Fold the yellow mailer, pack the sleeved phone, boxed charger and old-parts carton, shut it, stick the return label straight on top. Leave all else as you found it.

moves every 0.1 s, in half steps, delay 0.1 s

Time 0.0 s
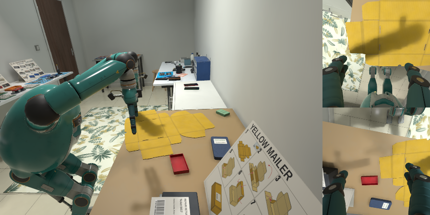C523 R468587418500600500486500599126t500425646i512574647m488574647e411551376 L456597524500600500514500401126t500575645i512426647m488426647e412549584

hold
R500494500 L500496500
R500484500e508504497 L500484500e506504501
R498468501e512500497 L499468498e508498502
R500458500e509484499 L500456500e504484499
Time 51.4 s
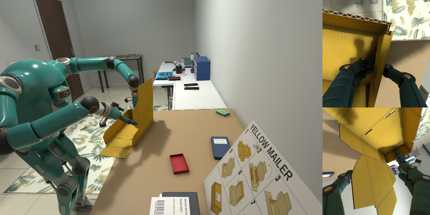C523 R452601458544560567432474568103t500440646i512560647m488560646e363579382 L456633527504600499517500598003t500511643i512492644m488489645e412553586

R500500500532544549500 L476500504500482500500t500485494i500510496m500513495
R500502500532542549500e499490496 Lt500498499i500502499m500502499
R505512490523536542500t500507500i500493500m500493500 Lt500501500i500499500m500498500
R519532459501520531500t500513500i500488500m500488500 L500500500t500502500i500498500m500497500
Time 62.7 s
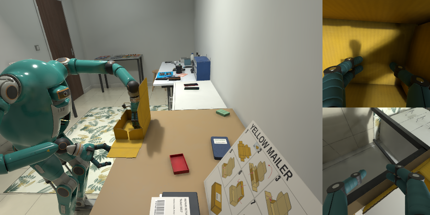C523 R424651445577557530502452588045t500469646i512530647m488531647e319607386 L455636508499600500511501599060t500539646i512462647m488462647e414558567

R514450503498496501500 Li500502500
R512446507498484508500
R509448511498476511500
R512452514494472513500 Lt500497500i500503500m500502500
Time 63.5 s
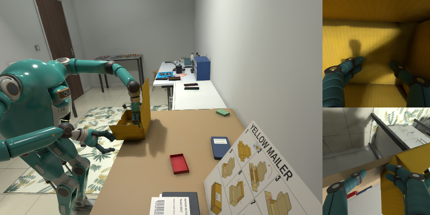C523 R429632449564564543481459589044t500469646i512530647m488529646e339584374 L455636507499600500511500599057t500537645i512467646m488460646e414558566

R521480522497468517500 Lt500497500i500500501m500509500
R533480517501474523500m500503500 Lt500509503i500492502m500500502
R543478510505482530500 Lt500512504i500490503m500497503
R545476504509490535500 Lt500513503i500489502m500496502
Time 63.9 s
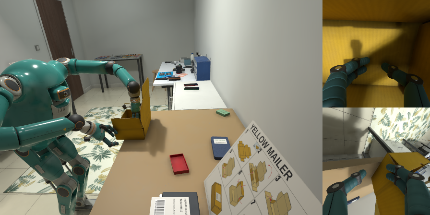C523 R434627454544572554466458584045t500469646i512531647m488530647e353573375 L455636507499600498511502599029t500520641i512478644m488471644e414558567

R545476499510496537500 Lt500513503i500490502m500495502
R537474498509506535500 Lt500513503i500490502m500495502
R525474498507514533500 Lm500494502
R518474498506520534500 Lt500511503
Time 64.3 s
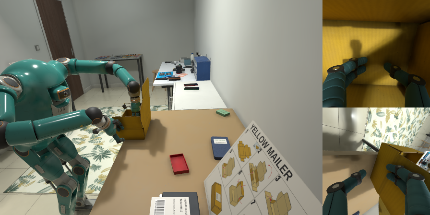C523 R443622454523576560477444580045t500469646i512531647m488531647e365572381 L455636507499600499511501599038t500526642i512472645m488469645e414558567

R514476500505520533500m500501499 Lt500511503i500492502
R509480511504518524500
R504488524502514513500 Lm500494502
R504494531500508507500m500501500 Lt500510502
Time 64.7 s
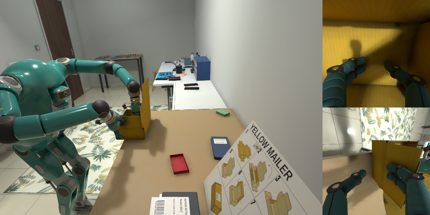C523 R445616454514578561501438579045t500469646i512531647m488531646e371570384 L455636507499600499511501599042t500528643i512470645m488469645e414558567

R506498534m500500501 Li500494501
R507502536496500501500m500499501
R506508534493500500500
R505512533491502501500m500499500e520492516
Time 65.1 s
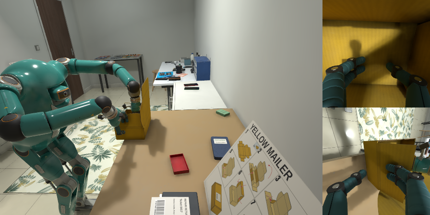C523 R445615461514579560506439579044t500469646i512529646m488531647e374570387 L455636507499600499511501599046t500531644i512468646m488467646e414558567

R505518530490502499500i500504501
R505526526487500502500i500505501
R503530519485500503500t500503500i500502501m500497500
R502530518482500502500t500507498i500497500m500495499
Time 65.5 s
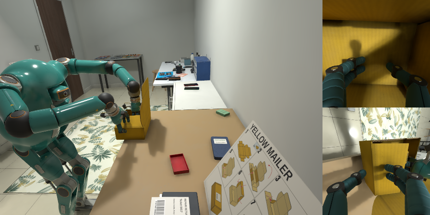C523 R446618467514583554507445583043t500469646i512527645m488530647e379569391 L455636507499600499511501599046t500531644i512468646m488467645e414558567

R504530517481502500500t500517495i500488498m500487497 Lt500508502
R504532509477502501500t500525491i500480495m500480494
R501532502475500502500t500496502i500503502m500502501
R501532504474500505500t500490504i500506502
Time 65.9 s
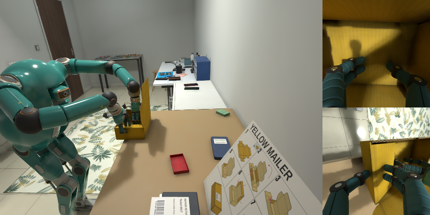C523 R446623469514590541508458590023t500481642i512522645m488520644e383568396 L455636507499600499511501599047t500531644i512467646m488467645e414558567

R501536509471500507500t500486505i500509502m500510503
R502534503468502506500t500491502i500505501m500507502
R503530501468502506500t500498500
R503530501467500507500t500502499
